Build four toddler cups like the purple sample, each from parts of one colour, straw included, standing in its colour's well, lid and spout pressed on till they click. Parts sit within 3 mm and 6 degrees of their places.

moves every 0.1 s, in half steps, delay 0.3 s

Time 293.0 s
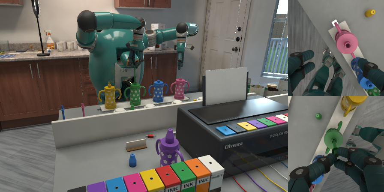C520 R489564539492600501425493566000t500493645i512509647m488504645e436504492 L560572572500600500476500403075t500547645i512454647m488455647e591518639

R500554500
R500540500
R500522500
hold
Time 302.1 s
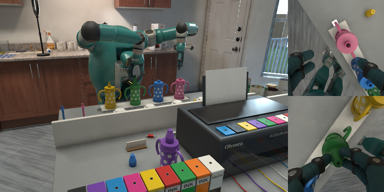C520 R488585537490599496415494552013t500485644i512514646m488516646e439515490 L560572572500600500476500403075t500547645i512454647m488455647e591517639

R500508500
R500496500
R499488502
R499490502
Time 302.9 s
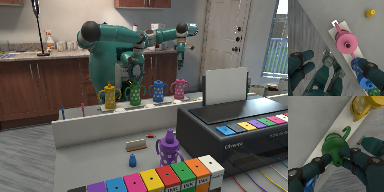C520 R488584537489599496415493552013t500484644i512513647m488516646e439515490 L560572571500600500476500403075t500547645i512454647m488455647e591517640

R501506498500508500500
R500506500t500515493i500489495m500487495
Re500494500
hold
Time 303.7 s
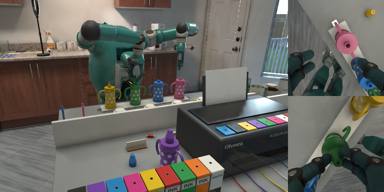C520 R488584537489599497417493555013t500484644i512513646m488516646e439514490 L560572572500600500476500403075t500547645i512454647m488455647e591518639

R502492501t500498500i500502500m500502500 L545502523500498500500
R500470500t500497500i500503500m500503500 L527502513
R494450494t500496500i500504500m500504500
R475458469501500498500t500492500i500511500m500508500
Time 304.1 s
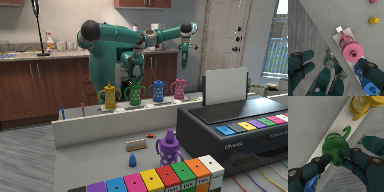C520 R488584537489599497417493555016t500483645i512514647m488517647e439514490 L569572575500600500477500403075t500547645i512454647m488455647e590516646

R452476442
R439492426501500498500t500495501
R435500421501498498500
R435506421501498498500
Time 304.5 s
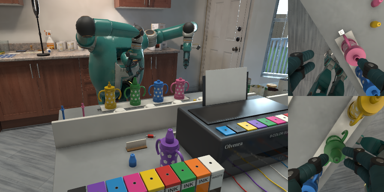C520 R485576533490599497417493555027t500477645i512521647m488523647e434510490 L571572577500600499478499403075t500547645i512454647m488455647e589515649

R435506421t500499500e391502505
R435506421499498497500
R436506419
R436506419501500498500
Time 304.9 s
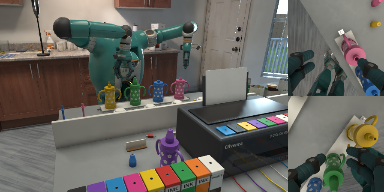C520 R470576516492600498416494554035t500474646i512526647m488526647e410511487 L571572576500600500478499403075t500547645i512454647m488455647e589515649

R435506421501500498500 L500500500
R435506421499498497500
R436504419499498497500
R436504419
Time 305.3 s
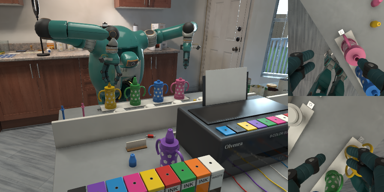C520 R456577498494600499416496554036t500473646i512526647m488526647e388512491 L571572576500600500478499403075t500547645i512454647m488455647e589515649

R436506419501500498500
R436506419501498498500
R436506419499498497500
R436506419499500497500e476494518
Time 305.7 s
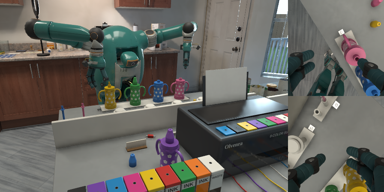C520 R441578480496600499415497553036t500473646i512526647m488526647e373513498 L571572577500600500478500403075t500547645i512454647m488455647e589515649

R435504421499500497500
R438504420499498497500
R440506424501498498500
R448504437
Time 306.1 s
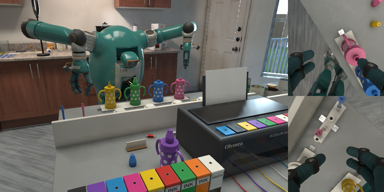C520 R427579463498600500415499553036t500473646i512526647m488526647e366512503 L571572577500600500478499403075t500547645i512454647m488455647e589515649

R462502453498500499500
R481502475
hold
hold
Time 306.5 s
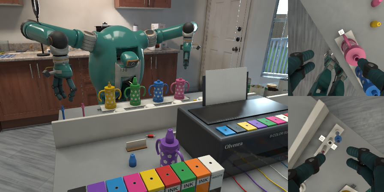C520 R414580448500600500415500552036t500473646i512526647m488526647e365513503 L571572576500600500478500403075t500547645i512454647m488455647e589515649

R500500500500500500500
hold
hold
R498514503t500505500i500495500m500495500
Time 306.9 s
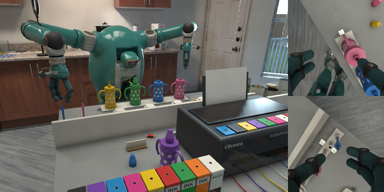C520 R413580446500600500415500552036t500473646i512526647m488526647e365514503 L571572577500600500478500403075t500547645i512454647m488455647e589515649

R494530506
R493536503t500505500i500495500m500495500
R497530501i500498500m500498500
R502518501t500505499i500496499m500496499
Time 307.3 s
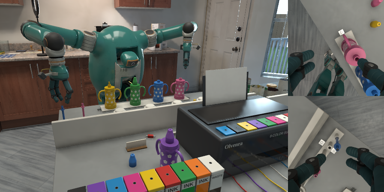C520 R412582446500600500414500552032t500475646i512524647m488524647e365514503 L571572577500600500478500403075t500547645i512454647m488455647e589515649

Rt500503500i500497500m500497500
Rt500506498i500495499m500495499
R500500500t500500501i500499500m500499500
Rt500503500i500497500m500497500
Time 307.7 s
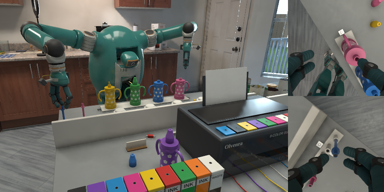C520 R412588447500600500415500552022t500480645i512520646m488520646e365515503 L571572576500600500478500403075t500547645i512454647m488455647e589515649

Rt500503501i500496501m500496501
Rt500505500m500496500
Rt500505500i500495500m500495500
Rt500505500i500494500m500494500
Rt500505500i500494500
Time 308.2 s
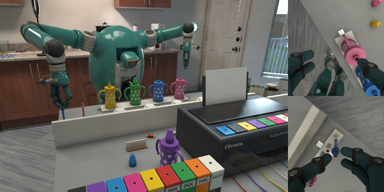C520 R412588447500600500415500552013t500485645i512515647m488515647e364515503 L571572577500600500478500403075t500547645i512454647m488455647e589515649

Rt500505500i500494500m500495500
Rt500501500i500499500m500494500
Rt500502499i500497498m500498499
Rt500505497i500494497m500497498
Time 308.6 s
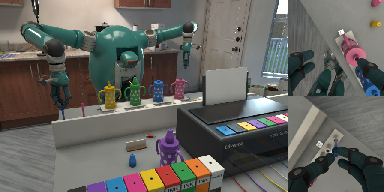C520 R412588447500600500415500552003t500490646i512510647m488510647e364515503 L571572577500600500478500403075t500547645i512454647m488455647e589515649

Rt500509496i500492496m500496497
Rt500508496
Ri500492497
hold
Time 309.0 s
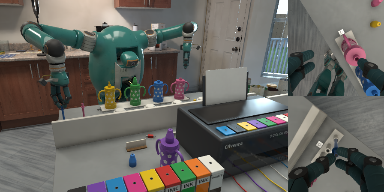C520 R412588447500600500415500552000t500491645i512509647m488506646e364515503 L571572577500600500478500403075t500547645i512454647m488455647e589515649

Ri500491497
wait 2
R500472500
R500440500
R500414500
R500402500
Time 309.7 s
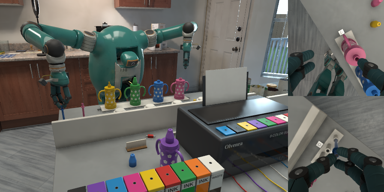C520 R412588447500600500415500552000t500493645i512509647m488503644e364515503 L571572577500600500478500403075t500547645i512454647m488455647e589515649

R504396505
R514398514
R534414532501500503500e513476499 Le501500498
R552434549
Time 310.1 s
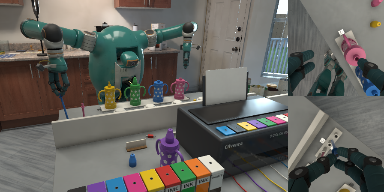C520 R412571447500600500414501552000t500493644i512510647m488503644e364512504 L571572577500600500478500403075t500547645i512454647m488455647e589515649

R566460563
R575480569
R578494571501500503500
R577498572t500505498i500490496
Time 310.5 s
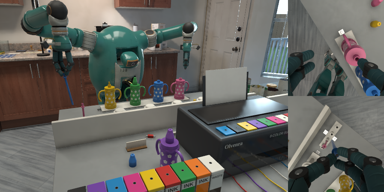C520 R417553451500600500414500552000t500493644i512510647m488503644e366507504 L571572576500600500478500403075t500547645i512454647m488455647e589515649

R578498574
R578498574502500501500
R578498571e554486476
R578498571501500503500
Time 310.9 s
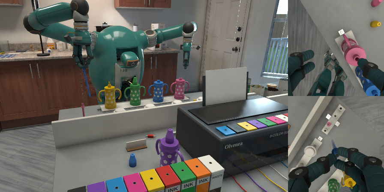C520 R436549468498600499414499552000t500493644i512510647m488503644e371506501 L571572577500600500478500403075t500547645i512454647m488455647e589515649

R577496572
R577498572
R578498571500500500500
R578496571
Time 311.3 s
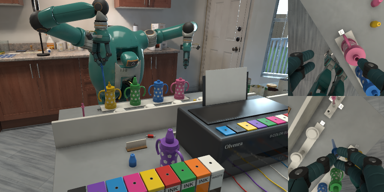C520 R453548484497600500415497552000t500493645i512509647m488503644e383504496 L571572576500600500478500403075t500547645i512454647m488455647e589515649

R578496571502500501500e589482492
R577496572502500501500e592480499
R578498574e596482504
R578500571501500503500
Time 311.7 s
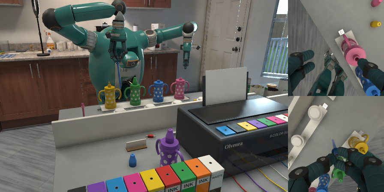C520 R468548498496600499414497552000t500493645i512509647m488503644e400502491 L571572576500600500478500403075t500547645i512454647m488455647e589515649

R578498571
R577494572
R577496572500500500500
R577498572
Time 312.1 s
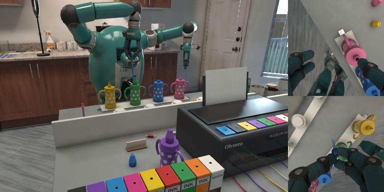C520 R487547516493600500415494552000t500493645i512509647m488503644e421498491 L571572577500600500478500403075t500547645i512454647m488455647e589515649

R578498571500500500500
R578498571
R578498571502500501500
R573502567
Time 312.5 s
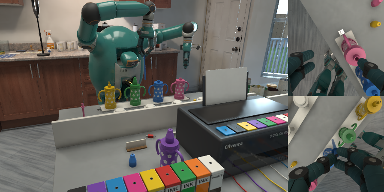C520 R505546531493600500415494552000t500493645i512509647m488503644e443495498 L571572577500600500478500403075t500547645i512454647m488455647e589515649

R553518550500500500500
R529532529
R512524511
hold
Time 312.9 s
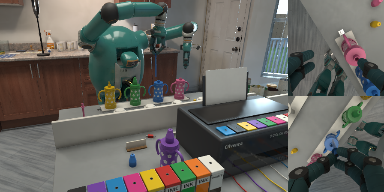C520 R520546545491600501415492552000t500493645i512509647m488503644e462495510 L571572577500600500478500403075t500547645i512454647m488455647e589515649

R500500500500500500500
hold
R500502500
R501504503498500503500t500505498i500490495
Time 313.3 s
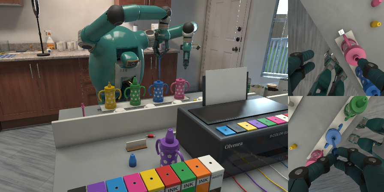C520 R526551551491600500415492552000t500493645i512509647m488503644e466497513 L571572576500600500478500403075t500547645i512454647m488455647e589515649

R501508506497500508500
R502506504497500508500
R502502501
hold
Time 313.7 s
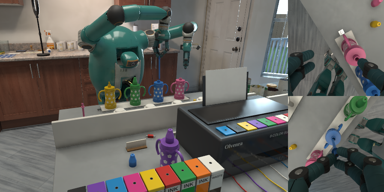C520 R526551551490600500415492552000t500493645i512509647m488503644e467497514 L571572576500600500478500403075t500547645i512454647m488455647e589515649

hold
R499500502502500494500
R499500502502500489500
hold
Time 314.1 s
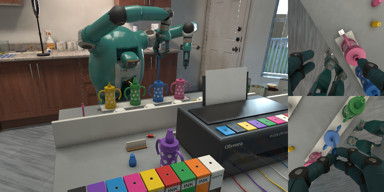C520 R526552551487599498415489552000t500492645i512509647m488503644e469497516 L571572577500600500478500403075t500547645i512454647m488455647e589515649

hold
R500500500
hold
hold
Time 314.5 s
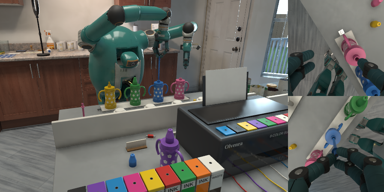C520 R526552551491600499415493552000t500492645i512509647m488503644e467497514 L571572576500600500478500403075t500547645i512454647m488455647e589515649

R501508498
R501518498
R500528500
R500536500
R500552500
R500564500
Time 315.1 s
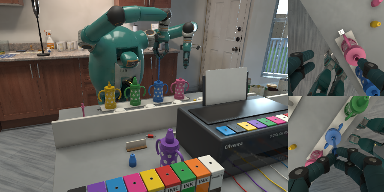C520 R526554551491600499415493552000t500492645i512509647m488503644e467498513 L571572577500600500478500403075t500547645i512454647m488455647e589515649

R500570500e504526493
R500570500e504530493
R500570500e507534493
R500570500
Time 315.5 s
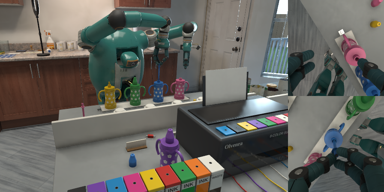C520 R526565551491600499415493552000t500492645i512509647m488503644e468503512 L571572577500600500478500403075t500547645i512454647m488455647e589515649

R500556500
R500536500501500498500
R500520500
hold
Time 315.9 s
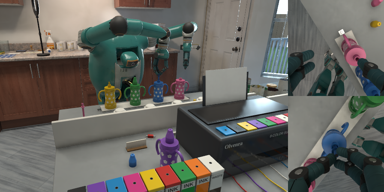C520 R526580551491600499415493552000t500492645i512509647m488503644e470510510 L571572577500600500478500403075t500547645i512454647m488455647e589515649

hold
hold
Rt500504499i500493498 L507514476500498500500t500496500i500504500m500504500
R500502500t500501500i500497499m500499500 L511530450t500488500i500512500m500512500
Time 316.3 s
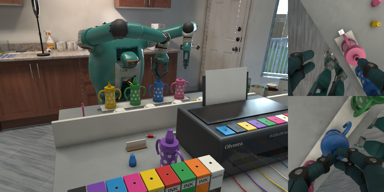C520 R526585551492600500415493552000t500492645i512509646m488503644e470513510 L571572577500600500478500403075t500547645i512454647m488455647e589515649

R500500500t500499500i500501500m500501500 L516544429t500488500i500512500e518534430
R500494500t500498500i500502500m500503500 L519550417500498500500t500488500i500512500m500512500
R498470499t500497500i500503500m500504500 L519550410
R490446493500498500500t500496499i500504499m500505500 L519554410t500495499m500505499
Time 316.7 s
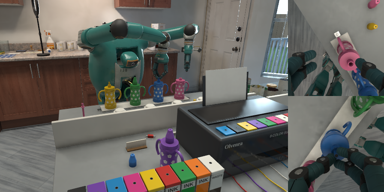C520 R526585551492600500415493552000t500492645i512509646m488503644e470513510 L572576570500600500478500402062t500540646i512461647m488461647e591518644

R463444473500496500500t500491500i500508500m500510501 L521552411498498499500t500497500i500503500m500503500
R435460450500494500500i500506500m500510501 L520556412t500498500m500502500
R418478436501492498500m500509502 L517564420t500491499i500507499m500507499
R412492434501492498500 L514572432t500497500i500503500m500503500
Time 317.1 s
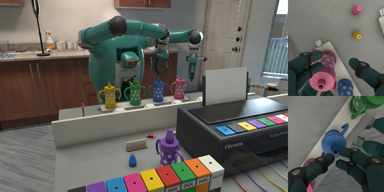C520 R524577550492600499414493551005t500488645i512513646m488507644e469509510 L576588550499600500479500402044t500531645i512469647m488470646e593528625

R412498434501492498500 L509570458498498499500t500495499i500505499m500505499
R413496435501492498500 L504558483t500502501i500500501m500500501
R412496434500492500500 L502532497
R412498434500492500500
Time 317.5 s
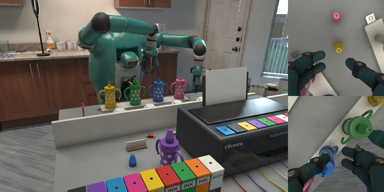C520 R506573537494600499411495546019t500481645i512518646m488517646e451506498 L580602534499600501480500402034t500525645i512474646m488474646e590537609

R413498433500492500500e385500481 Lt500501500
R413498433501492498500e378498491
R412496434501492498500
R412498434500492500500
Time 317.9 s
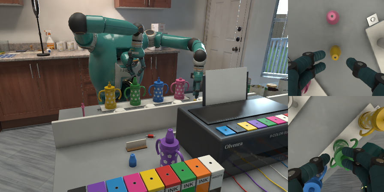C520 R487572522495600500409496541019t500481645i512518646m488517646e427506489 L580608533500600500481500402036t500527646i512474647m488474647e589541607

R413496435500492500500
R413498435500492500500
R412498434501492498500
R413498433499492497500 Li500500499
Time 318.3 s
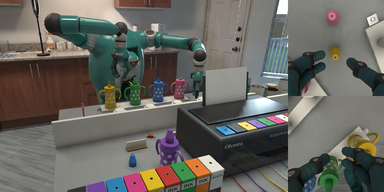C520 R467572508497600500406497535019t500481645i512518646m488517646e400507489 L580608533500600500481500402036t500527645i512474647m488474647e589541607

R414496434498492499500
R414496434500492500500
R414496434501490498500
R416498435501490498500
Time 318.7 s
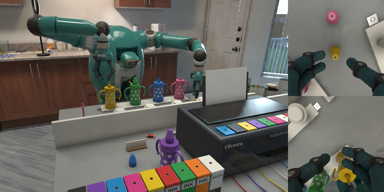C520 R448571493499600500404499529019t500481645i512518646m488517646e376508497 L580608533500600500481500402036t500527645i512474647m488474647e589541607

R428498445
R447498460500496500500
R473498480
hold
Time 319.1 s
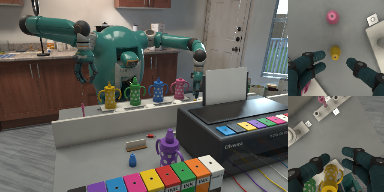C520 R431570481500600500403500524019t500481645i512518646m488517646e362508508 L580608533500600500481500402036t500527645i512474646m488474647e589541607

hold
hold
hold
L496524499
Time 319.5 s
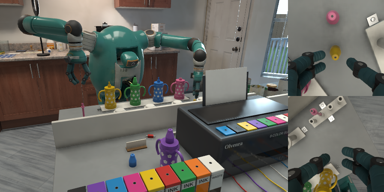C520 R424570475500600501402500522019t500481645i512518646m488517646e358508511 L580608533500600500481500402036t500527645i512474646m488474647e589541607

L493546500
R500502500 L494554501
L497544501
L500526500
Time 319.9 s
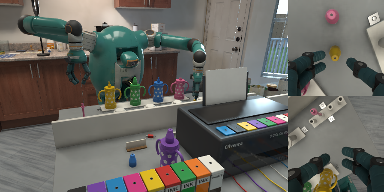C520 R424570475500600500402500522019t500481645i512518646m488517646e358508511 L580611533500600500481500402036t500527645i512474646m488474647e589542607

hold
hold
hold
Lt500495500i500504500m500506499
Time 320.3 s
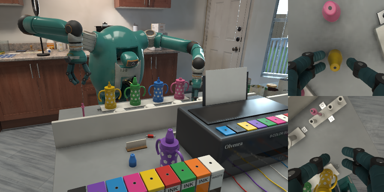C520 R424570475500600500402500522019t500481645i512518646m488517646e358508511 L579619533500600500481500402036t500527645i512474646m488474647e588547606

hold
Lt500495500m500506500
Lt500495500i500504500m500505500
Lt500495500i500504500m500504500
Lt500495500i500504500m500505500
Lt500495500i500504500m500505500
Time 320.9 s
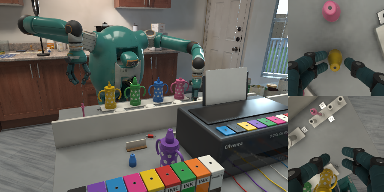C520 R424570475500600500402500522019t500481645i512518646m488517646e358508511 L579619533500600500481500402027t500522645i512477646m488479646e588547606

Lt500501500i500504500m500500499
Lt500501500i500504501m500499500
Li500504500
Lt500495498i500501499m500503499
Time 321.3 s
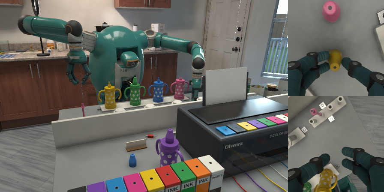C520 R424570475500600500402500522019t500481645i512518646m488517646e358508511 L579619533500600500481500402019t500518646i512481646m488483647e588547606

Lt500489496i500505498m500508498
Lt500488496i500505498
Lt500491497i500506498
Lt500491496i500508497m500507497
